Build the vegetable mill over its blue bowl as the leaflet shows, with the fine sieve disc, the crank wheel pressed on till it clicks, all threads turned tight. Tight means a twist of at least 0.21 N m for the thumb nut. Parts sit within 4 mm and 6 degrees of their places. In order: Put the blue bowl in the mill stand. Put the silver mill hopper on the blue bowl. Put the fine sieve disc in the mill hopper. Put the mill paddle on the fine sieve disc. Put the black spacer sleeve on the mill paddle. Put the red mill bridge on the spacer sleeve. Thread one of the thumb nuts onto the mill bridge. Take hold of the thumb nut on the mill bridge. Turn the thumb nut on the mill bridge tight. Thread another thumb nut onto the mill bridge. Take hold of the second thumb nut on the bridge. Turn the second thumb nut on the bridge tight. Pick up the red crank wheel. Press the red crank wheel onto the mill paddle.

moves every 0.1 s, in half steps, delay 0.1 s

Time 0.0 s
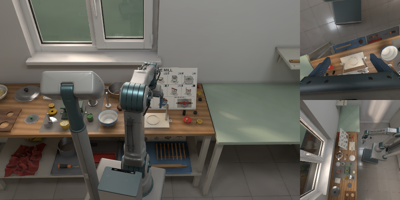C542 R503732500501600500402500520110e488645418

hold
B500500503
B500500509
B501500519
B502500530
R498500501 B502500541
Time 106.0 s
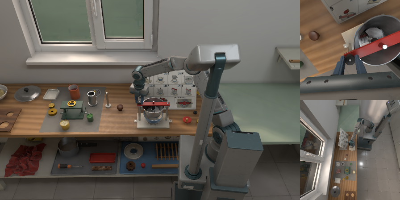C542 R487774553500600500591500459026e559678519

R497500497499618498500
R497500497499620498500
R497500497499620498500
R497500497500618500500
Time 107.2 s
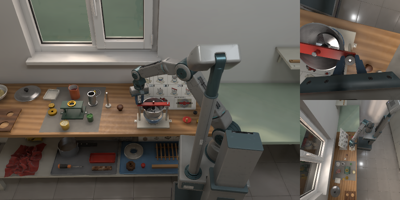C542 R487774553500600500402500478026e546674503

R494500502500620500500
R494500502499620498500
R496500501499618498500e470506468
R497500503501618497500
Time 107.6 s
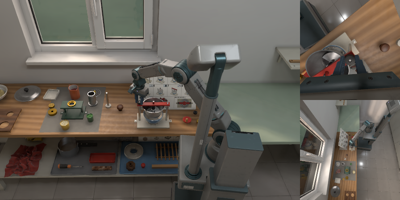C542 R487774553500600500419500558026e542675498

R497500503502618499500
R499500503500620500500
R499500503500620500500
R498500501500618500500
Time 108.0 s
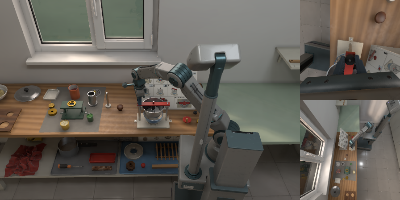C542 R487774553500600500488500599026e536676492

R500500500502608499500
R500500500499596498500
R500500500499576498500
R500500500500554500500e483512481
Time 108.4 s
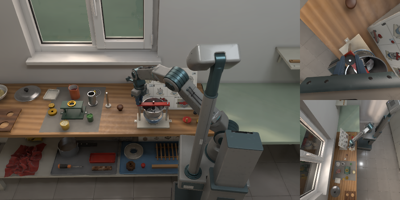C542 R487774553500600500560500580026e532678487

R500500500502528499500
hold
hold
hold
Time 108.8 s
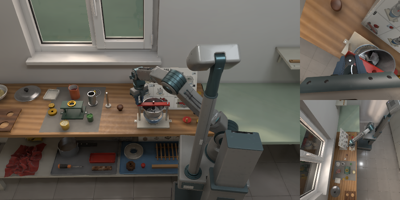C542 R487774553500600500578500563026e530680485

R500500500500500500512
hold
hold
hold
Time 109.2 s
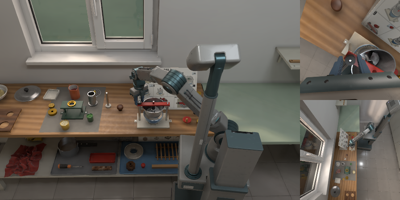C542 R487774553500600500578500563038e530680485

R500500500500484500500
R500500500500458500500
R500498500500428500500
R501498502500400500500
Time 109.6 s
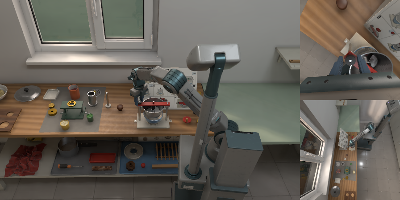C542 R487775553500600500565500576038e531679485

R500498500501382502500
R500500500501376502500
R499500498500374500500
R497500499500374500500
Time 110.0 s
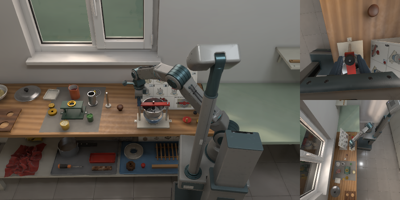C542 R487775553500600501489499599038e535676490

R500500500500374500500
R500498500499374503500
R500498500498374501500
R500500500500376500500
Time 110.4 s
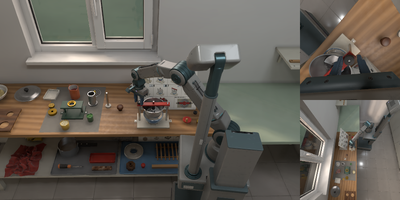C542 R487774553500600500416500554038e540675496

R499500498500376500500
R501500497501374502500
R502500499499374503500
R502500499498374501500e519500523
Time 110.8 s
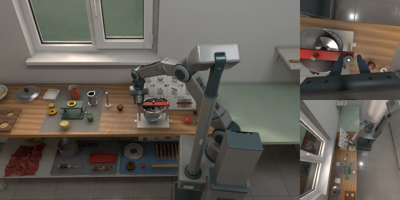C542 R487775553500600500405500470038e545674502

R502500499500376500500
R501500497500376500500
R502500499501374502500
R503500501501374502500
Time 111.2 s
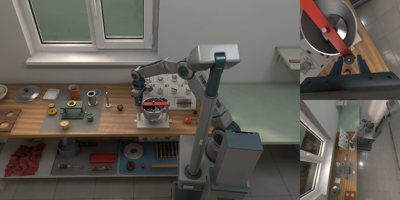C542 R487775552500600500462500408038e549674507

R503500501501374502500
R502500499500376500500
R501500502500376500500
R500500500500374500500
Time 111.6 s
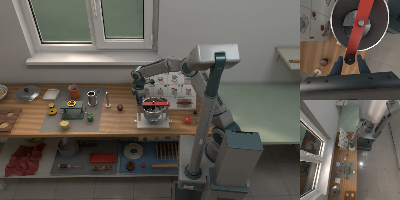C542 R487775553500600500547500412038e554675513

R501500502500374500500
R500498500501374502500
R500500500501376502500
R502500499500376500500
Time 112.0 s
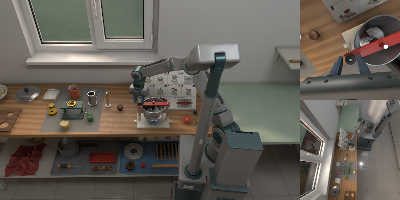C542 R487775553500600500598500481038e558678519

R501500502500380500500
R501500502498388501500
R500500500498408501500
R500500500501432502500
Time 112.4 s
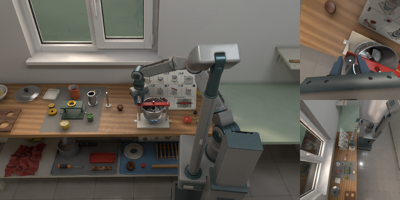C542 R487775553500600500582500558038e562682525

R500500500501460502462
R502500499500482500500
hold
hold
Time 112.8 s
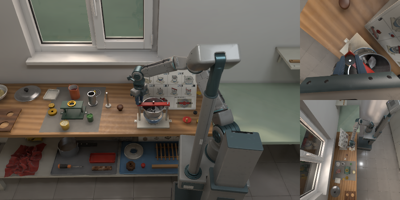C542 R487775553500600500564500577026e564683527

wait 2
R500500500500528500500
R500500500500558500500
R499500498500590500500
R499500498500610500500
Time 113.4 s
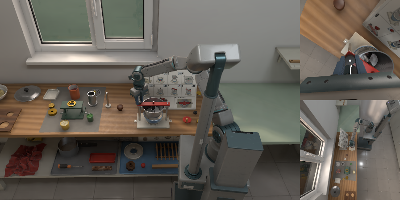C542 R487775553500600501578500563026e563682526

R499500498500622500500
R499500498499624498500
R499500498499624498500
R499500498499624498500
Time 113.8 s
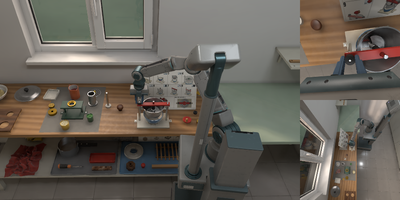C542 R487775553500600500599500487026e560679521

R499500498499626498500
R497500497499626498500
R497500497499624498500
R497500497499624498500
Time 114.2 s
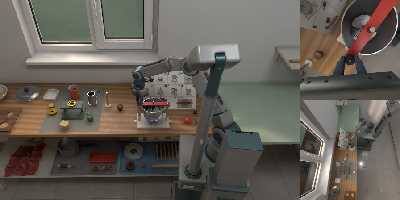C542 R488775553500600500553500415026e555676515

R495500498499626498500
R495500498499626498500
R495500498500624500500
R494500500500624500500
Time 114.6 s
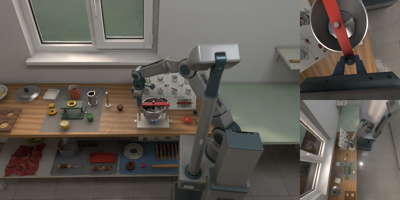C542 R488775553501600500469500405026e551675509

R494500500500624500500
R494500500500626500500
R494500500502626499500
R494500500502624499500e471502466
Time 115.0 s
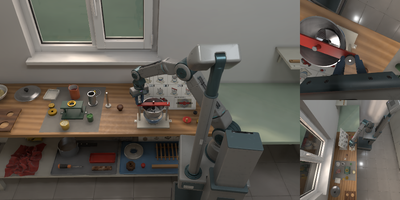C542 R488775553500600499407500463026e546674503

R494500502502624499500
R494500502502624499500
R494500502502626499500
R496500501502626499500
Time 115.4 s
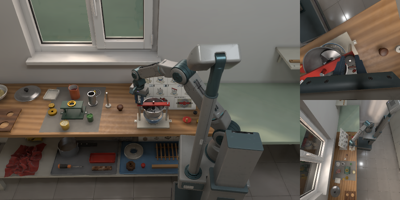C542 R487775553500600500412500547026e541675497

R497500503500624500500
R497500503500624500500
R499500503499626498500
R499500503499624498500
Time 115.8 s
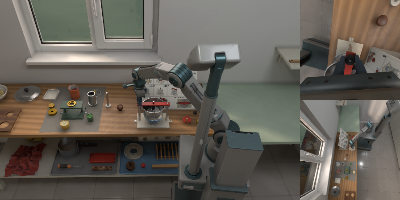C542 R487775553499600500480500598026e536676492

R500500500499616498500
R500500500502604499500
R502500499500582500500
R501500497500558500500
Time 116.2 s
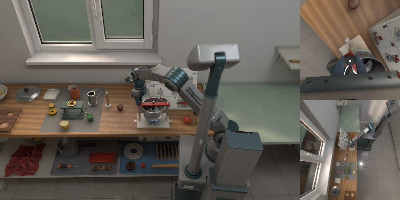C542 R487775553500600500556500583028e532678487

R501500497499532498500
hold
hold
hold
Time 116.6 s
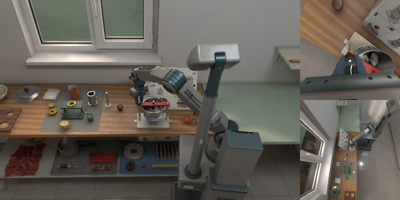C542 R487775553500600500576500565026e530679485

R500500500500502500516
hold
hold
hold
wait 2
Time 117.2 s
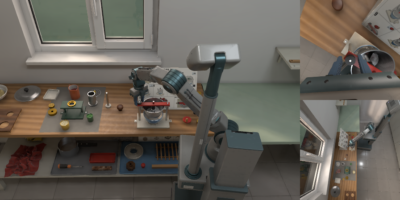C542 R487775553500600500576500565042e530679485

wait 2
R502484499
R504468501500498500500
R520458508500490500500e518482496
R540462518500480500500e527476503
